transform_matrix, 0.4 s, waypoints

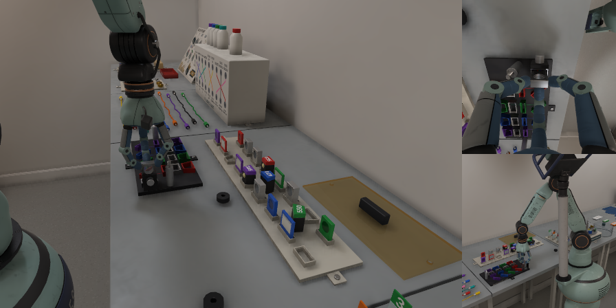R 232 252 70, 0 -6 -100, -87 50 -3, 19, tips 0 -24 146, 20 13 146, -4 3 145. Base. Camera 185 -399 393, 32 84 -43, 94 -35 3
matrix: -0.498 -0.867 0.002 0.232 -0.866 0.497 -0.063 0.252 0.053 -0.033 -0.998 0.070; gripper: 0.019; thumb: 0.000 -0.024 0.146; index: 0.020 0.013 0.146; middle: -0.004 0.003 0.145
base: 0.000 0.000 0.000

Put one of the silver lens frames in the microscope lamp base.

matrix: -0.498 -0.867 0.002 0.231 -0.866 0.497 -0.062 0.253 0.053 -0.033 -0.998 0.057; gripper: 0.004; thumb: 0.000 -0.018 0.144; index: 0.014 0.008 0.143; middle: 0.000 0.000 0.143
